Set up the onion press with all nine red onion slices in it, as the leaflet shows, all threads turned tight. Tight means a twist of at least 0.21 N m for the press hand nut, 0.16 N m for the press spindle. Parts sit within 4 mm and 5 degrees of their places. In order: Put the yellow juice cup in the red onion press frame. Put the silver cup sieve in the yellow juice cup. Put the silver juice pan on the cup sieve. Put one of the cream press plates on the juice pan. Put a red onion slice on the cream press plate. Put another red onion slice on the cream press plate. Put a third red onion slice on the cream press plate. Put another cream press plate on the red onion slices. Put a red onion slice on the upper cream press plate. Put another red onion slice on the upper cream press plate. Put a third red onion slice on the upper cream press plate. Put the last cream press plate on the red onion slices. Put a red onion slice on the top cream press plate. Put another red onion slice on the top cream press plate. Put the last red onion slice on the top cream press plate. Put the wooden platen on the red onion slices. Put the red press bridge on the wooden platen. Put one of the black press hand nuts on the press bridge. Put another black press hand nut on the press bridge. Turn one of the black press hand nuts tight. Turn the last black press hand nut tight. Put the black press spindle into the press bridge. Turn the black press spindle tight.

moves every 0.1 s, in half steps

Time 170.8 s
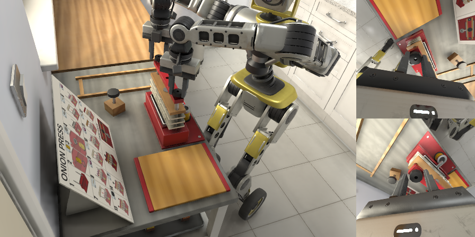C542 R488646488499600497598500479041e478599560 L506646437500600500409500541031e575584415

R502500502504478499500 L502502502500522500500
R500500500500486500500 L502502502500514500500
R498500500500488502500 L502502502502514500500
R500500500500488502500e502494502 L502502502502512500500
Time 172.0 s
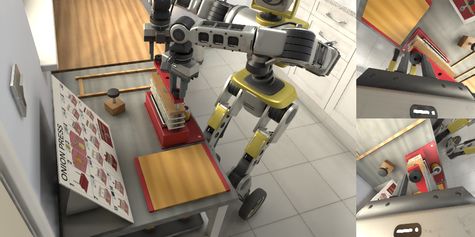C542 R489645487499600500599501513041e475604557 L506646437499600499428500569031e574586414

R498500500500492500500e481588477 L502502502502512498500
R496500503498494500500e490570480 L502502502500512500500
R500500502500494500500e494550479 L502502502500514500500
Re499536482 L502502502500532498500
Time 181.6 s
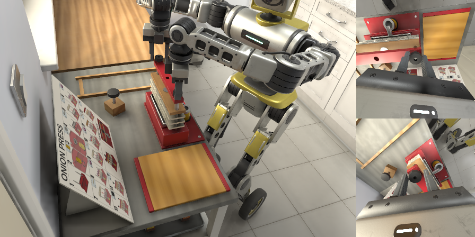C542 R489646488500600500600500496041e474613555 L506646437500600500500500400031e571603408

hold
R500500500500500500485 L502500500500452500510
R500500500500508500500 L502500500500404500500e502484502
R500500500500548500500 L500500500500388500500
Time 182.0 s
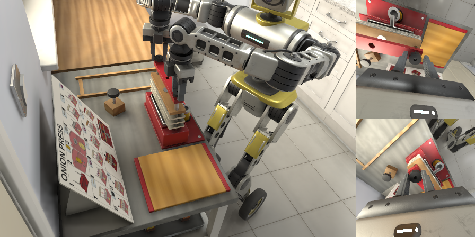C542 R488646488500600500599500488030e474613555 L506646437500600500545500411041e572601408

R504500499500590500500 L500498500500388500500
R504500499500610500500 L500500500500390500500
R504500499500614500495e503486504 L500500500500390500500
R504500499500616500500 L500500500500390500500
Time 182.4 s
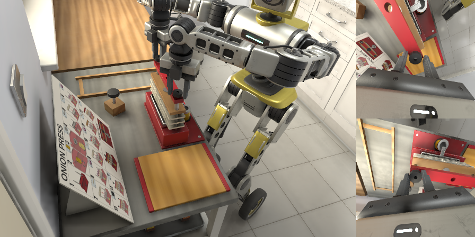C542 R488646488500600500568500426030e474611555 L506646437500600500593500464041e572599409

R504500499500616500500 L500498502500390500500e507484503
R504500499500614500500 L500498500500388500500
R504500499500614500500 L502500500500388500500
R504500499500616500500 L502500500500390500500
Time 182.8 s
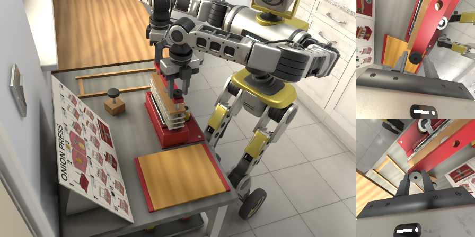C542 R488646488500600500476500403030e474610556 L506646437500600500583500556041e573596409

R504500499500616500500 L500498500500390502500e505480505
R504500499500614500500e503486504 L500500500500390500500
R504500499500614500500 L502500500500390500500
R504500499500616498500 L502500500500388500500
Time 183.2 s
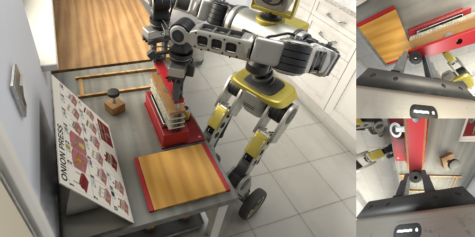C542 R488646488500600500410500456030e475608556 L506646437500600500513500599041e573592411

R504500499500616498500 L500500500500388500500
R504500499500614500500 L500500500500390500500
R504500499500614500500e503488504 L500498500500390500500
R504500497500616500500 L502500500500390500500e503474514
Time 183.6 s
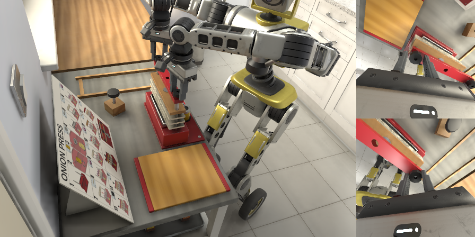C542 R488646488500600500408500540030e475606557 L506646437500600500434500575041e574588412

R504500499500616500500 L502500500500390500500
R504500499498614500500 L500500500500390500500
R504500499500614500500 L500500500500388500500
R504500499500616500500e504486499 L500498500500388500500
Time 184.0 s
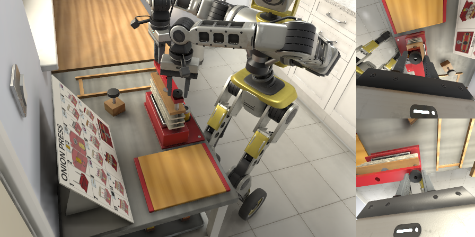C542 R488646488500600500461500592030e475604557 L506646437500600500401500511041e575583416

R504500499500616500500 L502498500500390500500
R504500499500614500500 L502500500500390500500
R504500499500614500500 L502500500500398500500
R504500499500616500500 L500500500500436500500
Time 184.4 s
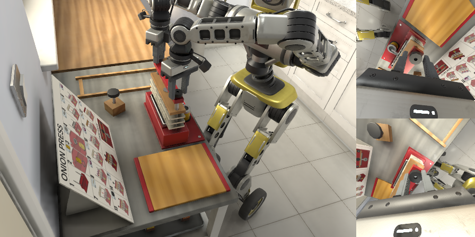C542 R488646488500600500546500589030e476602558 L506646437500600500424500435041e575578419

R504500499500608500500e505484503
R504500499500566500500
R504500499500524500500 L502500500500500500500
hold
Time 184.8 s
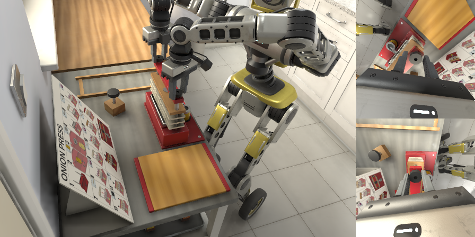C542 R488646488500600500584500554030e477600558 L506646437500600500431500427041e575578420

hold
R504500499500452500511 L500498500500500500485
R504500499500402500500 L500498500500508500500
R500500500500386500500 L500500500500548500500
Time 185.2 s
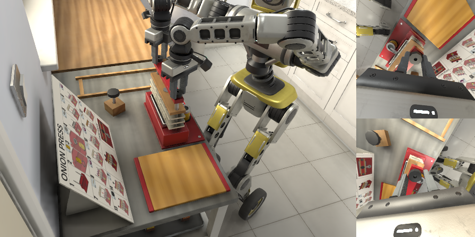C542 R489646487500600500550500587041e476602558 L506646437500600500426500433031e575578420

R500500500500386500500 L500500500500590500500
R500500500500388500500 L500500500500608500494
R500500500500388500500e500504500 L500500502500610500500e499518486
R500500502500386500500 L502500502500612500500
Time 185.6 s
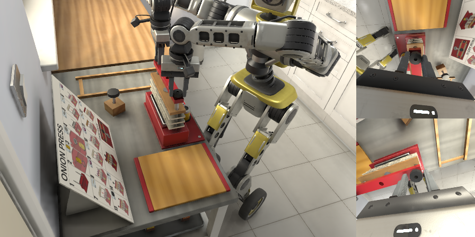C542 R489646487500600500467500594041e476604557 L506646437500600500400500507031e575582416

R500500502500386500500 L502500502500612500500
R500500500500386500500 L502500502500612500500
R500498500500386500500e498506498 L502500502500612500500
R500500500500386500500 L502500502500610500500
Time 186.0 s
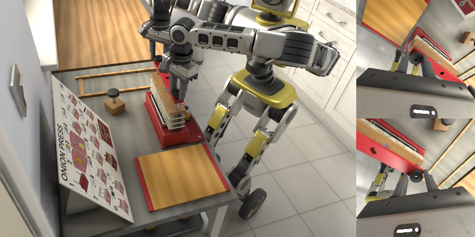C542 R489646488500600500406500535041e475606557 L506646437499600500440500580031e574587413

R500500500500386500500 L502500502500610500500
R502500500500386500500 L502500500500612500500
R502500500500386500500e500502498 L502500500500612500500
R500500502500386500500 L502500500500612500500
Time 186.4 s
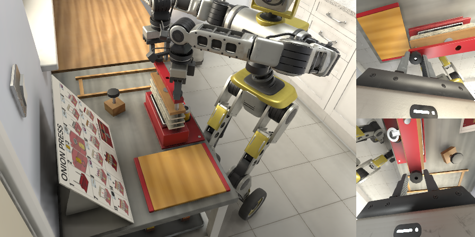C542 R489646488500600500413500450041e475607556 L506646437500600500521500598031e573592411

R500498500500386500500 L504500499500612500500e499512494
R500500500500386500500 L504500499500610500500
R502500500500388500500 L504500499498610500500
R502500500500388500500 L502500500498612500500
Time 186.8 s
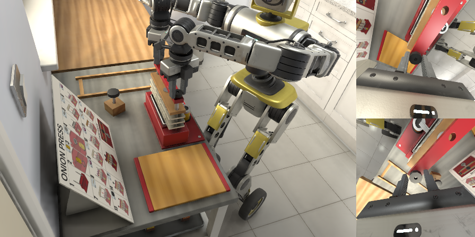C542 R489646488500600500471500404041e474610556 L506646437500600501581500558031e573595409

R502498500500386500500e499504496 L502500500500612500500
R500500500500386500500 L502500498500610500500
R500500500500386500500 L502500498500610500500
R500500500500386500500 L502500498500612500500
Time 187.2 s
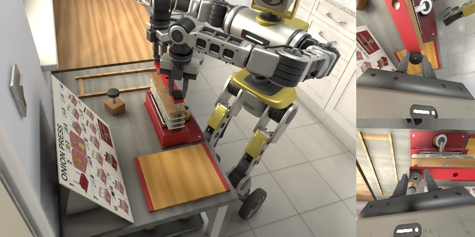C542 R489646488500600500563500423041e474611555 L506646437500600500594500467031e572599409

R500500500500386500500e500502498 L502500498500612500500e500506498
R500500500500386500500 L502500498500612500500
R500500500500394500500 L502500498500610500500
R500500498500434500500 L500500498500610500500
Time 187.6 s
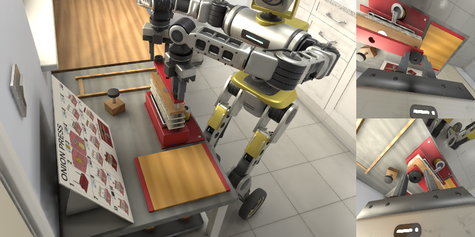C542 R489646488500600500600500491041e474613555 L506646437500600500537500407031e571601408

L500500500500604500500
R502500500 L500500500500564500500
L500500500500522500500
hold
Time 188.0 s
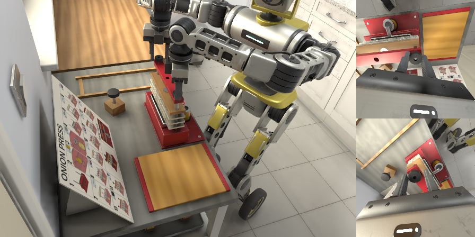C542 R489646488500600500600500495041e473613555 L506646437500600500499500400031e571602408

hold
R500500500500500500484 L500500500500454500510
R500500500500508500500 L500500500500408500500
R504500499500546500500 L500500500500394500500
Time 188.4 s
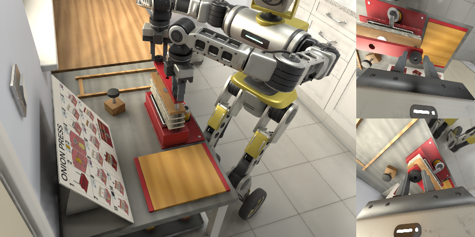C542 R488646488500600500599500488030e473613555 L506647437501600500542500409041e571602408

R504500499500590500500e501490504 L502498500500392500500e504484501
R504500499500610500500 L502500500500392500500
R504500499500614500500 L500500500500392502500
R504500499500616498500 L500500500500392500500
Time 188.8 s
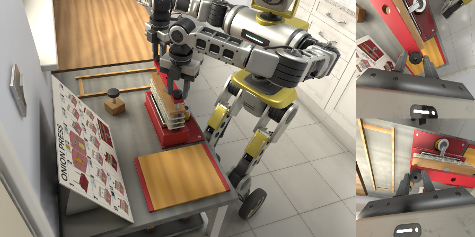C542 R488646488500600500567500426030e474611555 L506647437500600500591500460041e572599408

R504500499500616498500e503488504 L502498500500392500500
R504500499500614500500 L502500500500392500500
R504500499500614500500 L500500500500392500500e505482505
R504500499498616500500 L500500500500392500500
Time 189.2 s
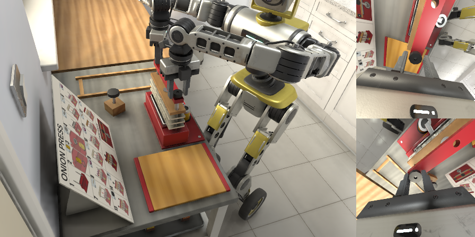C542 R488646488500600501487500401030e474610556 L506647437500600500592500540041e573596409

R504500499498616500500 L500498500500392500500
R504500499500614498500e503488504 L502500500500392500500
R504500499498614500500 L500500500500392500500
R504500499498616500500 L500500500500392500500
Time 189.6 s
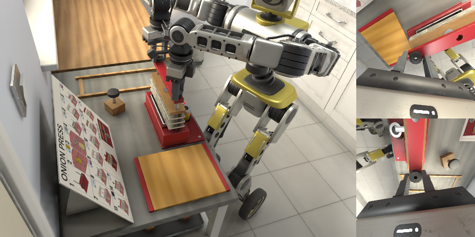C542 R488646488500600500410500456030e475608556 L506647437500600500522500597041e573593410

R504500499500616498500 L500500500500392500500
R504500499500614500500 L502498502498394500500
R504500497500614500500e503488504 L502500500500394500500e504476511
R504500497498616500500 L500500500500392500500
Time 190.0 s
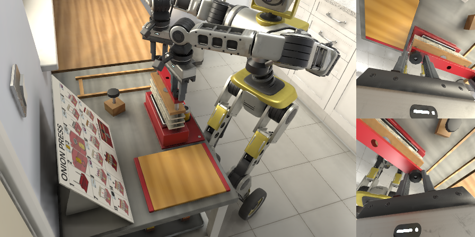C542 R488646488500600500409500540030e475606557 L506647437500600500444500583041e574589412

R504500497498616500500 L500498500500392500500
R504500499500614500500 L500500500500392500500
R504500499500614498500e503490504 L502500500500392500500
R504500499500616500500 L502500500500392500500
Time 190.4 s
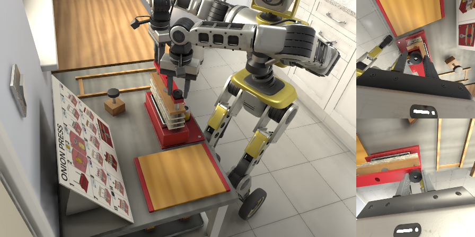C542 R488646488500600500472500596030e475604557 L506647437500600500401500515041e574584415

R504500499500616500500 L500500500500392500500
R504500499498614498500e505488503 L500500500500392500500
R504500499498614500500 L500498500500400500500
R504500499500614500500 L502498500500438500500
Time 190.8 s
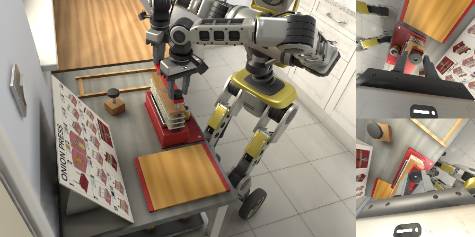C542 R488646488500600500555500583030e476602558 L506647437500600500418500443041e575580418

R504500499500608500500
R504500499500568500500 L502500500500498500500
hold
R504500499498504500500
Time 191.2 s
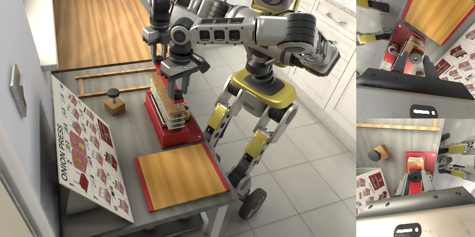C542 R488646488500600500584500555030e476601558 L506646437500600500420500440041e575579419

hold
hold
R504500499500452500511
R504500499500402500500e500500500
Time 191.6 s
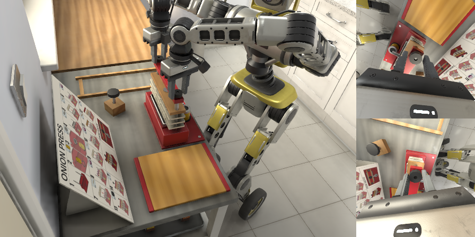C542 R489646488500600500568500574041e476602558 L506646437500600500420500440041e575579419

R502500500500386500500
R500498500500386500500
R498500500500386500500
R500500500500386500500
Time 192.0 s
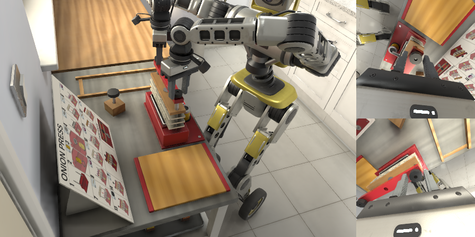C542 R489646488500600500498500600041e476603557 L506646437500600500420500440041e575579419

R500500500500388500500
R500500500500386500500e498506500
R500500500500386500500
R500500500500386500500
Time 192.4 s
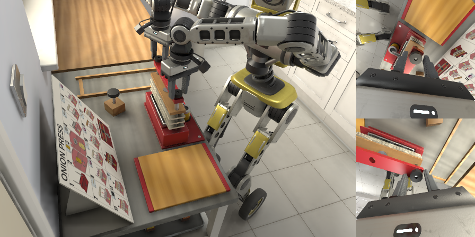C542 R489646488500600500422500563041e475605557 L506646437500600500420500440041e575579419

R500500500500386500500
R500500500500386500500e500502498
R500500500500386500500
R500500500500386500500
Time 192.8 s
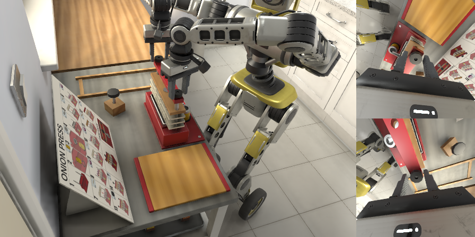C542 R489646488500600500405500470041e475607557 L506646437500600500420500440041e575579419

R500502500500386500500
R500500500500386500500
R500500500500386500500e500502498
R500500500500388500500
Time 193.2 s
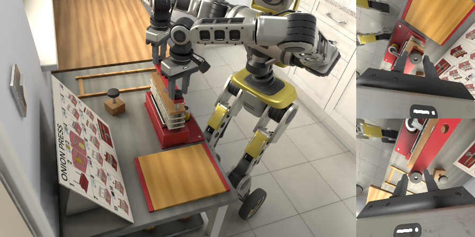C542 R489646488500600500461500408041e474609556 L506646437500600500420500440041e575579419

R500500500500388500500
R500500500500386500500
R500500500500386500500
R500500500500386500500e500504498
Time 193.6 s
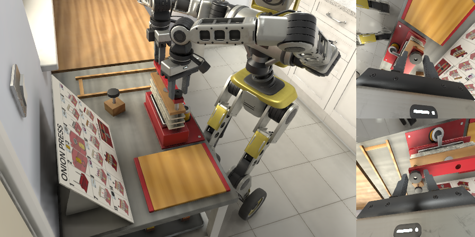C542 R489646488500600500545500411041e474611555 L506646437500600500420500440041e575579419

R500500500500386500500
R500500500500386500500
R500500500500386500500
R500500500500394500500e500502498
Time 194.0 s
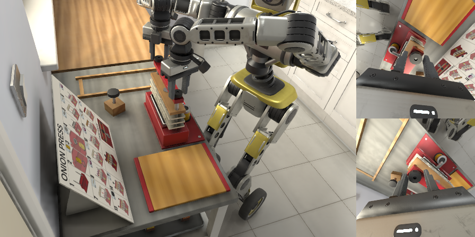C542 R489646488500600500597500477041e474613555 L506646437500600500420500440041e575579419

R500500500500434502500
hold
hold
R500500500500500500500
hold
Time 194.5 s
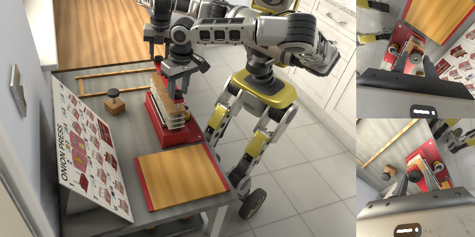C542 R489646488500600500600500496041e474613555 L506646437500600500420500440041e575579419

R500500500500508500484 L500500500500500500484
R500500500500548500500
R504500499500590498500
R504500499500610498500
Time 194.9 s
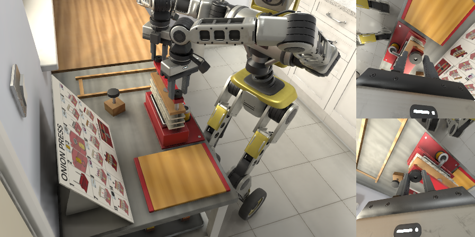C542 R488646488499600500588501452031e474612555 L506646437500600500420500440033e575579419

R504500499500616498500e501490506 L500500500500508500500
R504500499500616498500 L500500500500548500500
R504500499500614498500 L500500500500592500500
R504500499498614498500 L500500500500612500493
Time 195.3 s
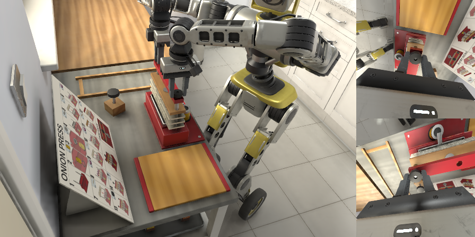C542 R488646488499600501519501402031e474611555 L506646437500600500401500483030e575581417

R504500499498616498500e503490506 L502500500500616500504
R504500499498616498500 L502500500500616500500
R504500499498614498500 L502500500500616500500e498518488
R504500499498614500500 L502500500500616500500
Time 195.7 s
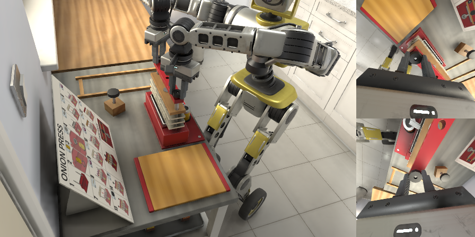C542 R488646488500600501437500422031e474609556 L506647437500600500425500566030e574586413

R504500499498616500500 L502500500500616500500
R504500499498616500500e503490506 L502500500500616500500
R504500499498614500500 L502500500500618500500
R504500497498614500500 L502500500500618500500
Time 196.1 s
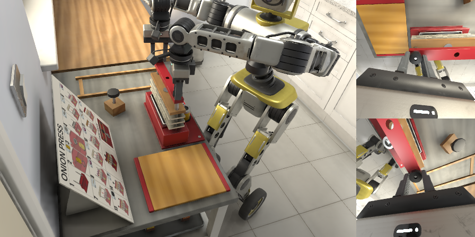C542 R488646488500600500401500487031e475607557 L506647437500600500493500600030e573591411

R504500497498614500500 L502500500500616500500
R504500497498616500500e503488504 L502500500500616500500e499512494
R504500497500616500500 L502500500500616500500
R504500499500614500500 L502500500500616500500
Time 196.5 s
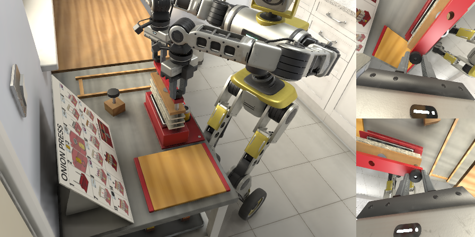C542 R488647488500600500434500575031e475605557 L506647437500600500580500560030e573595410

R504500499500614500500 L502500500500616500500
R504500499500616500500e504486501 L502500500500616500500
R504500499500616500500 L502500500500616500500
R504500499500614500500 L502500500500616500500
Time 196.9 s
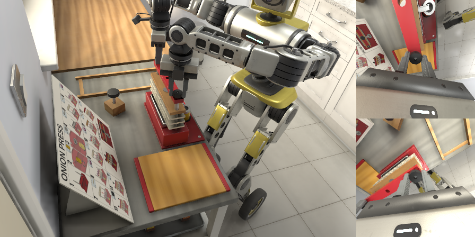C542 R488647488500600500515500599031e476603558 L506647437500600500597500477032e572599409

R502500500500614500500 L502500500500618500500
R504500499500616500500 L502502500500620500500e500506498
R504500499500608500500 L502502500500612500500
R504500499500566500500 L502500502500572500500
